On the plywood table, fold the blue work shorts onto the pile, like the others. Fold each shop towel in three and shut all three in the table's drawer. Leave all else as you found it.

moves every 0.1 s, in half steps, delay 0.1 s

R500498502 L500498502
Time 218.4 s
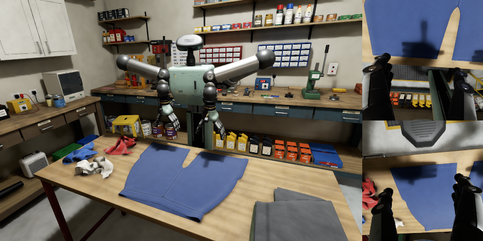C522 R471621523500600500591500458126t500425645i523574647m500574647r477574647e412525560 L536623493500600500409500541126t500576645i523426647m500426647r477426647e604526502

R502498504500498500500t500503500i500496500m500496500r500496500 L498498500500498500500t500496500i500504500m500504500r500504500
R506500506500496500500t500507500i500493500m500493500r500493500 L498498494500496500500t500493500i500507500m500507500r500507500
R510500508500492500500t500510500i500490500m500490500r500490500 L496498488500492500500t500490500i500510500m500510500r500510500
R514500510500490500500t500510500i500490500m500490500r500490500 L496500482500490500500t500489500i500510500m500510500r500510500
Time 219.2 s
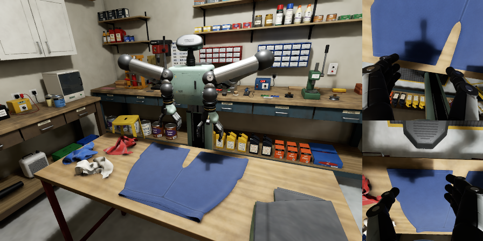C522 R477621526499600500595501470097t500440645i523555646m500555646r477555646e415524558 L535623485500600500404500529098t500560646i523445647m500445647r477445647e602527501

R526502514500482498500t500508500i500489500m500489500r500489500 L491500468500482500500t500493500i500511500m500511500r500511500
R526500514498482500500t500509500i500488500m500488500r500488500 L491498468500482500500t500492499i500511500m500511500r500511500
R526500514498482500500t500509500i500488500m500488500r500488500 L493498468498484500500t500491499i500511500m500511500r500511500
R526500514500484500500t500509500i500488500m500488500r500488500 L493498468498484500500t500491500i500512500m500512500r500512500
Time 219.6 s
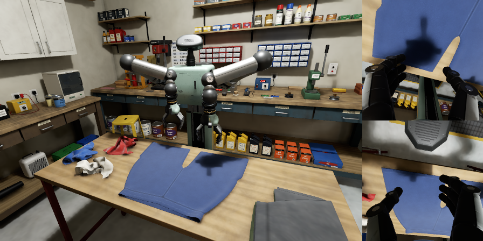C522 R483622528500600499598500483076t500447645i523542647m500542647r477542647e419524555 L533623477500600501401500516077t500553645i523458647m500458647r477458647e599528499

R526502514500484500500t500510500i500495500m500495500r500495500 L491498468500482500500t500490500i500506500m500506500r500506500
R526502514500482500500t500510500i500495500m500495500r500495500 L491498468500482500500t500490500i500505500m500505500r500505500
R524502514500482498500t500510500i500496500m500496500r500496500 L491500468498484500500t500490500i500504500m500504500r500504500e478498492
R524500516500482498500t500510499i500497500m500497500r500497500 L491500468498484500500t500490500e478496494
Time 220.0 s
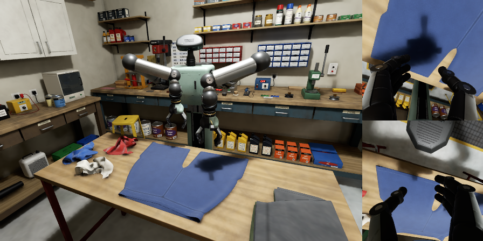C522 R489622530500600500600500496057t500458645i523533647m500533647r477533647e423524553 L532623470500600501400500504058t500542645i523466647m500466647r477466647e596528498

R526500516500482500500t500503500i500498500m500498500r500498500 L491498468500484500500t500497499i500503499m500503499r500503499
R526500514500484500500t500512498i500493499m500493499r500493499 L493498468500484500500t500488497i500508498m500508498r500508498
R526502512500484500500t500502500i500499500m500499500r500499500 L493498468498482500500t500498500i500501500m500501500r500501500
R526502514500484500500t500503500i500499500m500499500r500499500e524494492 L493500468498482500500t500498500
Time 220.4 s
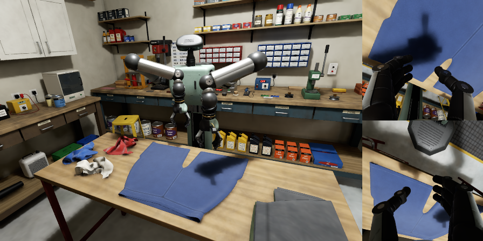C522 R494623533500600500600500508043t500467645i523528646m500528646r477528646e427524551 L531623462500600500400500491043t500533644i523472646m500472646r477472646e592528497

R526502516500482500500i500503500m500503500r500503500 L491500468500484500500t500500501i500497501m500497501r500497501
R524500516500482500500i500502500m500502500r500502500 L491498468500484500500
R524500514500484498500 L491498468500484500500
R526500514500484498500 L491500468500484500500i500499500m500499500r500499500
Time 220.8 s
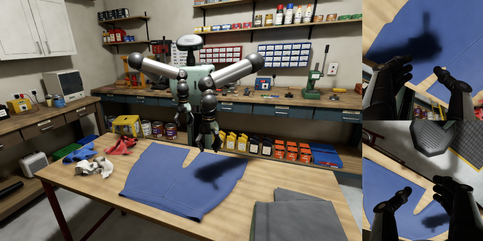C522 R500623536500600500598500521045t500467645i523530646m500530646r477530646e433523549 L529624455500600500402500479045t500533645i523470647m500470647r477470647e588529495

R524502514500484500500 L494500470498484500500
R522502512500484500500 L494498476498486500500
R518500510500488500500 L496498482500488500500
R512500508500492500500 L496498486500492500500
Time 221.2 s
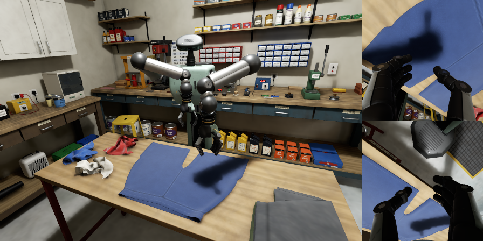C522 R505624538500600500595500533045t500468645i523530646m500530646r477530646e438523548 L528624448500600500405500468045t500532645i523470647m500470647r477470647e583530493

L496498492498494500500
hold
R500498504
R500498504
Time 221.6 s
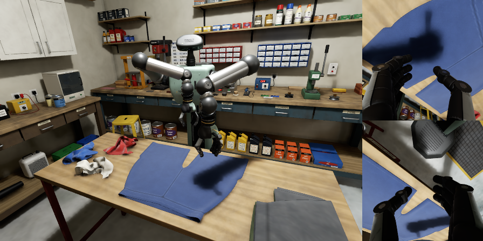C522 R506624538500600500594500535045t500468645i523530646m500530646r477530646e439523547 L528624446500600500407500464045t500532645i523470647m500470647r477470647e581531493

hold
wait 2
R498498504 L498496506
hold
R498498504 L500496504
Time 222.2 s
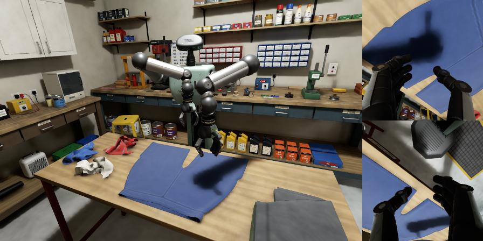C522 R507624538500600500594500535045t500468645i523530646m500530646r477530646e439523547 L528624446500600500406500465045t500532645i523470647m500470647r477470647e582531493

hold
hold
hold
B500504497
B499510493
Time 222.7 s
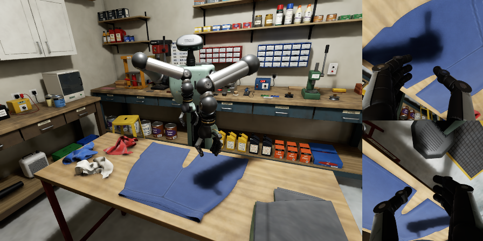C522 R506624538500600500594500535045t500468645i523530646m500530646r477530646e439523547 L528624446500600500406500465045t500532645i523470647m500470647r477470647e582531493

B499517487
B498523483
B498529478
B498534474
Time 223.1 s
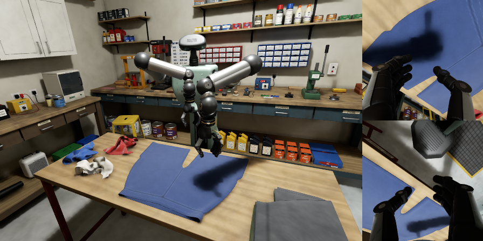C522 R511624536500600500595500531045t500468645i523530646m500530646r477530646e443523548 L528624443500600500405500469045t500532645i523470647m500470647r477470647e584531489

B498540469
B498545465
R500498502 B498551461
B497555459
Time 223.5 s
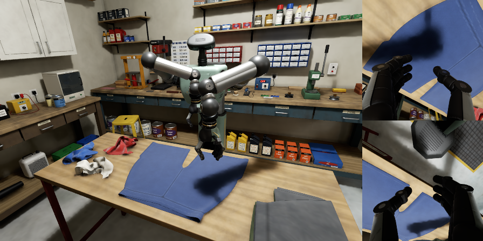C522 R520624531500600500598500521045t500468645i523530646m500530646r477530646e453523549 L528624437500600500402500478045t500532645i523470647m500470647r477470647e588531477

B497558457
B498561454
B498563451
B497565450
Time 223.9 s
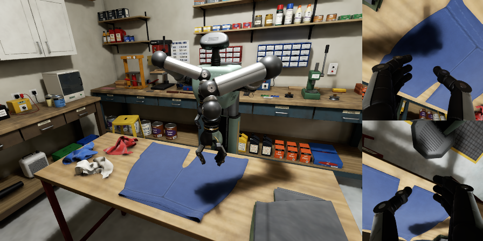C522 R533624522500600500600500508045t500468645i523530646m500530646r477530646e468523548 L528624427500600500400500491045t500532645i523470647m500470647r477470647e592531460

B497567449
B498568449
B498568448
B498567448
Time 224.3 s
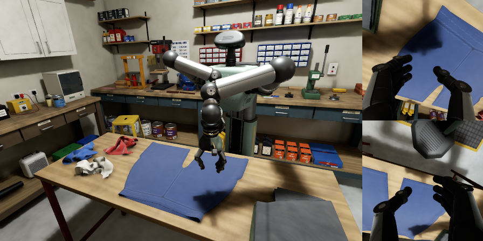C522 R545624509500600500600500492045t500468645i523530646m500530646r477530646e485523546 L526624416500600500400500507045t500532645i523470647m500470647r477470647e594531439

B497566449
B497565451
B497562453
B498558455
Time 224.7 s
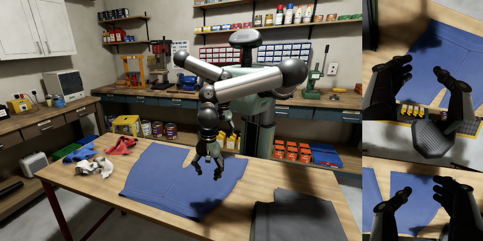C522 R555624495500600500597500477045t500468645i523530646m500530646r477530646e501523540 L522624407500600500402500522045t500532645i523470647m500470647r477470647e593531418

B498554458
B498551461
B498546465
B498542468
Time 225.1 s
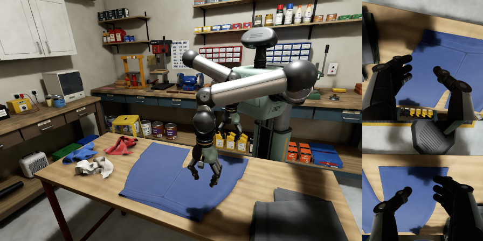C522 R561624483500600500594500465045t500468645i523530646m500530646r477530646e514523534 L517624399500600500406500534045t500532645i523470647m500470647r477470647e589531401

B498536473
B498530477
B498524482
B498518486
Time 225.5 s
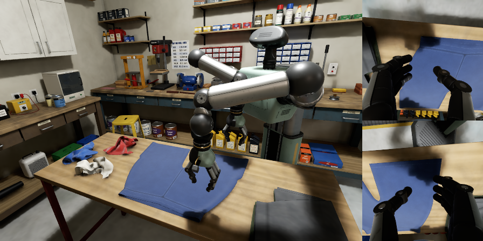C522 R564624474500600500591500458045t500468645i523530646m500530646r477530646e522523529 L515624394500600500409500541045t500532645i523470647m500470647r477470647e586531390

B499511491
hold
hold
hold
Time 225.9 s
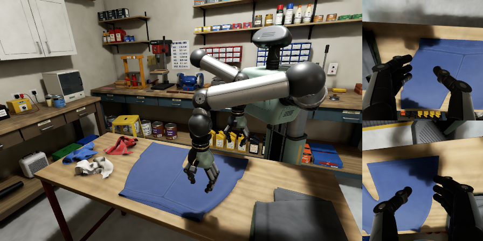C522 R565624472500600500590500456045t500468645i523530646m500530646r477530646e525522527 L514624393500600500410500543045t500532645i523470647m500470647r477470647e584531387

R506506504 L500504502
R512514502 L496514498
R518524502500498500500 L492524498
R520530504 L486532498500498500500
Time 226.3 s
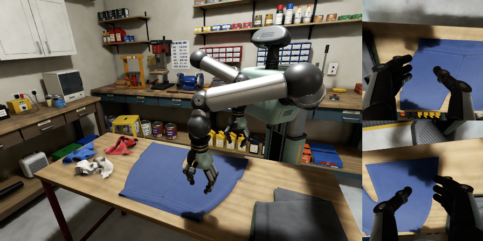C522 R567626473500600500590500456045t500468645i523530646m500530646r477530646e525523526 L513626393500600500410500543045t500532645i523470647m500470647r477470647e584532387

R524538508 L480538500
R528544510498498500500 L480542500500498500500
R528546508 L482544500
R522546506500498500500 L486546498
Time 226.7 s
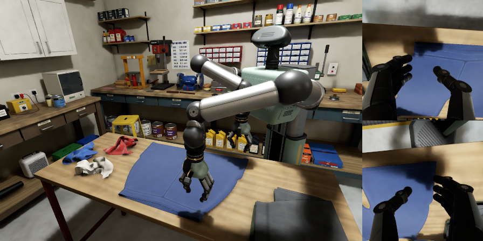C522 R572635474500600500591500458045t500468645i523530646m500530646r477530646e525529521 L508635392500600500409500542045t500532645i523470647m500470647r477470647e579537389

R516548504500498500500 L492548500
R510550504 L496548502500498500500
R506544502e502526484 L498544502
R504538502 L500538502e492538498
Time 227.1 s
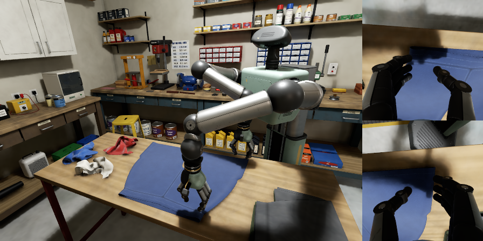C522 R575646474500600500591500459045t500468645i523530646m500530646r477530646e526536515 L507646392501600500409501541045t500532645i523470647m500470647r477470647e575543390

R502530502 L502528502
R502522504 L502520502
hold
hold
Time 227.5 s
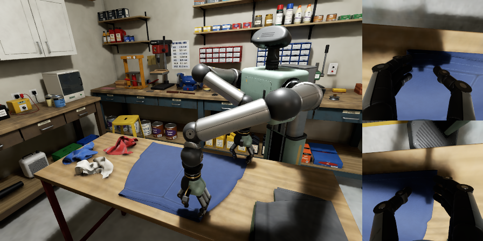C522 R575652474500600500591500459045t500468645i523530646m500530646r477530646e526540513 L506652391501600500409500541045t500532645i523470647m500470647r477470647e574549389

L502498502
L502498502
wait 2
R502500502 L502500502
R502502502 L502502504
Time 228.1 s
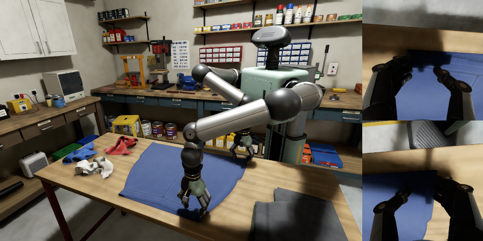C522 R575652474500600500591500459045t500468645i523530646m500530646r477530646e526541513 L506652391500600500409500541045t500532645i523470647m500470647r477470647e574549389

R502504502 L502504504
R500504502 L502504502
R500504502 L502504502
R502504502 L500504502
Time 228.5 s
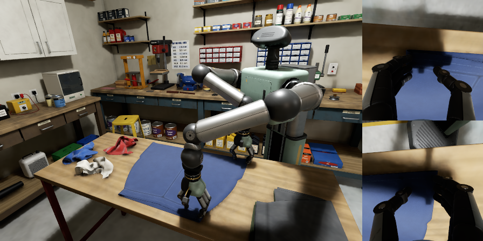C522 R575653474500600500591500459045t500468645i523530646m500530646r477530646e526541513 L506653391500600500409500541045t500532645i523470647m500470647r477470647e574549389

R502504502 L500504502
L502504504
R502502502 L502504504
R502504502 L502504502
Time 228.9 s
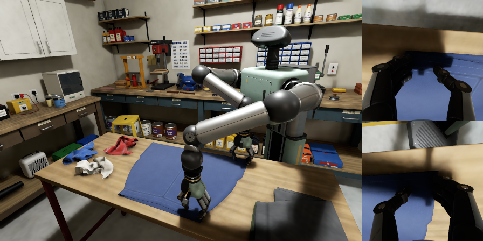C522 R575654474500600500591500459045t500468645i523530646m500530646r477530646e526542512 L506654391501600500409501541045t500532645i523470647m500470647r477470647e573550390

R500504502 L502504502
R500504502 L502504504
L502504504
hold
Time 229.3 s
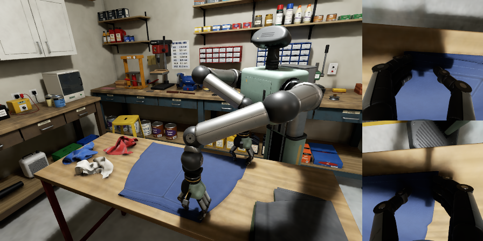C522 R575655474500600500591500459045t500468645i523530646m500530646r477530646e526543512 L506655391500600500409500541045t500532645i523470647m500470647r477470647e573551390

hold
hold
R500502502 L502504502
R502504502498500498500 L502504502500500498500
R502504502498500496500
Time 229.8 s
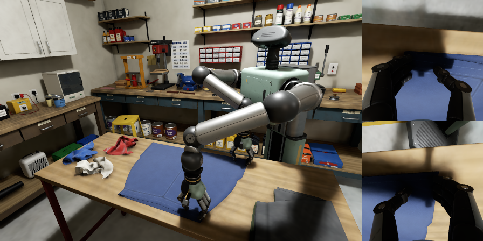C522 R575655474500600500591500459045t500467645i523530646m500530646r477530646e526543512 L506655391501600500409501541045t500532645i523470646m500470646r477470647e573551390

R500504504
Rt500501500 L502504502
hold
R502504502 L502506502
